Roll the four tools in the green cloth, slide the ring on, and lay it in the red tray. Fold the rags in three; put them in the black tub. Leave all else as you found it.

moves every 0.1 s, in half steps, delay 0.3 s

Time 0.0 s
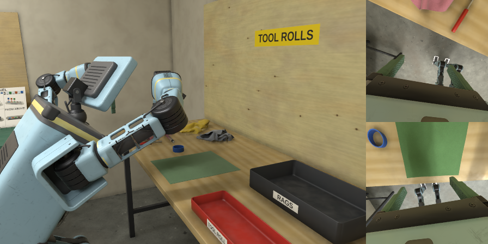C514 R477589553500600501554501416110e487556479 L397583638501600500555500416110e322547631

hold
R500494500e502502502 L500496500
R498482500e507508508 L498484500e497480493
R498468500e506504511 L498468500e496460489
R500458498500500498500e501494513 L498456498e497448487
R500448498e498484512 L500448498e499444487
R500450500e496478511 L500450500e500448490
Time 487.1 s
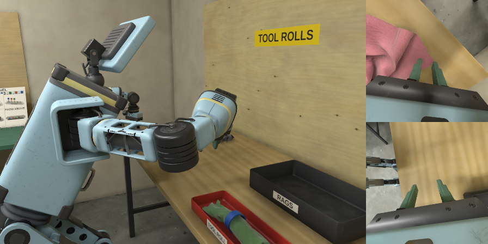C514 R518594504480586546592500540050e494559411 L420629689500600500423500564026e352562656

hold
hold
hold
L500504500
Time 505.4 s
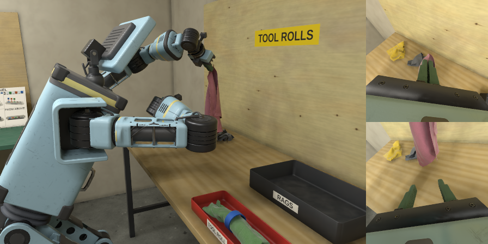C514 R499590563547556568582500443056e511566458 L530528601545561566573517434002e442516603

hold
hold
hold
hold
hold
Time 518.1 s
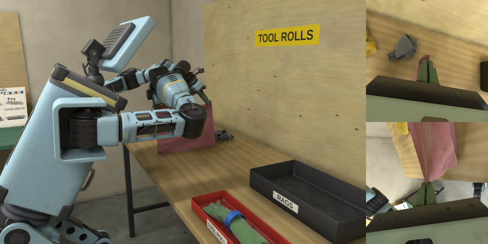C514 R464575588482576563530565430002e505566489 L529573618559579519539493408002e429544639

R516544464494500499500 L516544464502502502500e524512481
R516546464495500497500e508520463 L516546464502502502500
R516544462495500497500e507514458 L516546462502500502500
R516546462494500499500 L516544461502500502500
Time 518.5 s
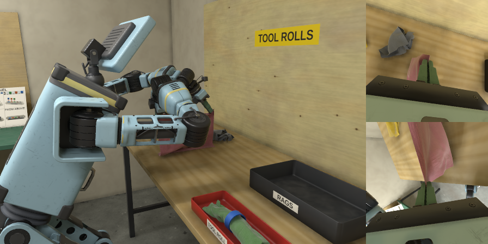C514 R467585581484579560531562427002e507572482 L533583611557580520540495408002e434546635

R518548461494500499500 L516546462501500504500
R518544463495500497500 L518544463
R516540462495500497500 L518542463502500502500
R516542462494500499500 L516542461502500502500
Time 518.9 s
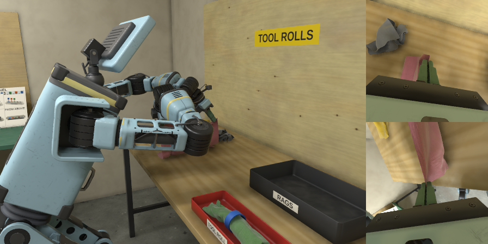C514 R471595572485581557532558425002e508576473 L536593602555581521539497408002e440549629

R516542461494500499500 L516540461502500502500
R516540461495500497500 L516540461502500502500
R516538461495500497500 L516540461502500502500
R519540459494500499500 L517540459502500502500
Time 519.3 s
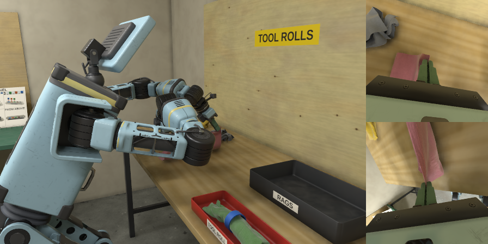C514 R475604564486583553533555423002e508581464 L540602594553582521539499408002e446554622

R519538459494500499500e497506456 L519538459502500502500
R516536461495500497500 L516536461501500504500
R516534461495500497500 L517534459
R517534459495500497500 L517532459502502502500e522512452
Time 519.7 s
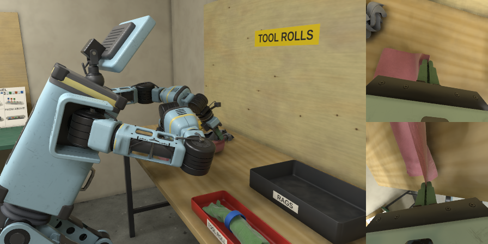C514 R478612555487586550534551421002e507584455 L543611585551583522540500408002e452559614

R519532459495500497500 L519532459502502502500
R519530459494500499500 L519530459502500502500
R518528463494500499500 L516528462502500502500
R515524466493502496500 L515524466502500502500
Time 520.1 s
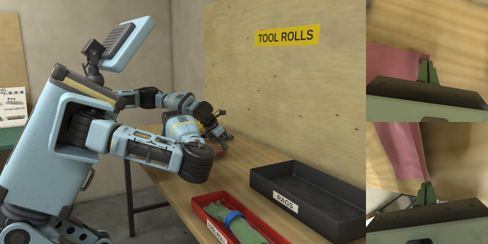C514 R482620546489588547535547419002e506585445 L547618577549584523539502408002e456563603

R512520470493502496500 L512520470502500502500
R512516472495500497500 L512516472501500504500
R512514474495500497500 L511514476
R509514477494500499500 L509514477502500502500
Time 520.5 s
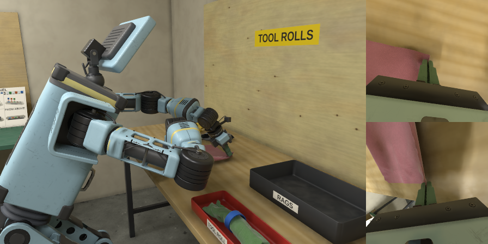C514 R486626538491590542535543417002e504586439 L551625568547585524539504408002e459567592

R508510483494500499500 L508510483502500502500
R506506489495500497500 L504506489502500502500
R503502495 L501502494
hold
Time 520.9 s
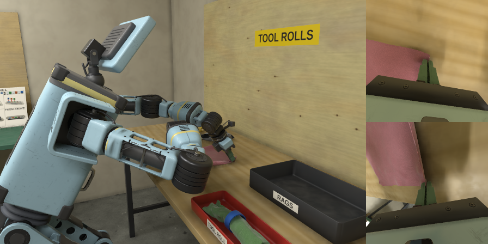C514 R488629533492592539536540415002e503586435 L553627563545586524539506408002e460569583

R500500500
hold
R500500500500500500510 L502500500500500502510
R500500500500500500507 L502502500500500502506
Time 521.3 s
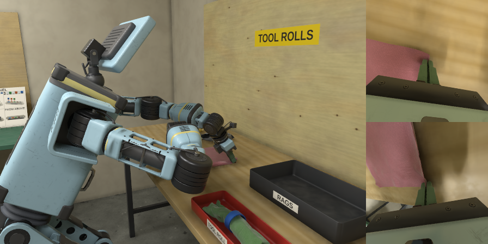C514 R488629532493592538537537415002e503585435 L553628562544586525539506408002e460570582

L500502498
hold
hold
hold
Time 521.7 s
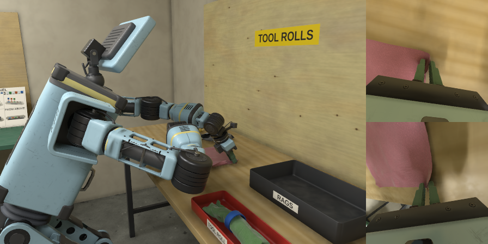C514 R488629532493592538537538415008e503586435 L553628562544587525539507408007e460570581

R500500500500500500507 L500500500500500500508
R500500498
R500500498500500500505 L500500498500500500505
R501498496 L500498498
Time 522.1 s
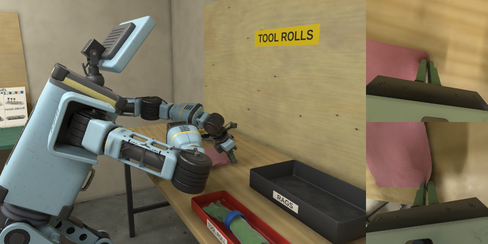C514 R488629532493592538537537415015e503586435 L553628562544587525539507408015e460570581

R503492496 L501494496
R504482493500498500500e503482495 L499484496
R504472491498496500505 L497474495498500498505
R504468491498496500500 L497468495
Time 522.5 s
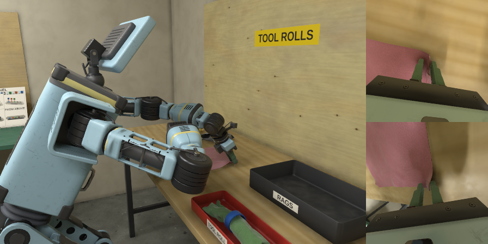C514 R489628531493592538537537415019e503585434 L553627562544587525539507408019e460570580

R504470493498494500500 L495468495498500500500
R503476495496492499500 L486472497496504501500
R503482496496488497500 L481472502496510501500e494474548
R502486500496482497500 L471472510495516505500
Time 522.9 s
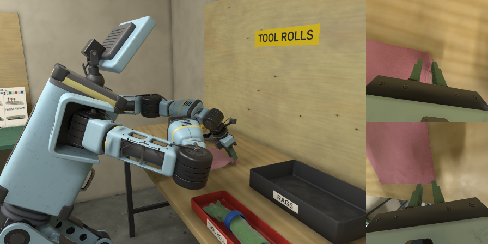C514 R489622530492593537540536416024e504581433 L552621561544586524539505408024e460566583

R502488498495478497500 L462472515494522507500
R504488499495476495500 L453474519494528509500
R504488499495474495500 L448474524494532511500
R502490500493470494500 L444478525493532513500
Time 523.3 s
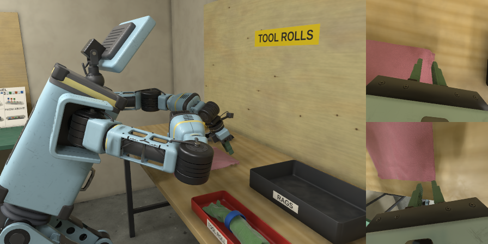C514 R490619529490594532551533420024e505578435 L546615562544588516528503404024e458561596

R504492501493470494500 L442482525495532513500
R504496499493472494500 L442488525498532512500
R502500498495472495500 L444494523500532510500e471492553
R502500500495472495500 L445500521500530510500e469492549
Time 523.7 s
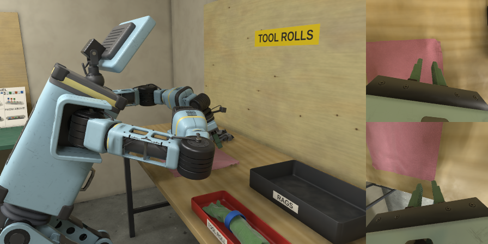C514 R491616529487596526568527432024e506576439 L534610567539592502505500400024e452559613

R502500502495472495500 L443500521502530511500
R501502504495472493500 L438502522504532511500
R499502506495470493500 L436502523504534511500
R498502508493468492500 L434504523504536511500
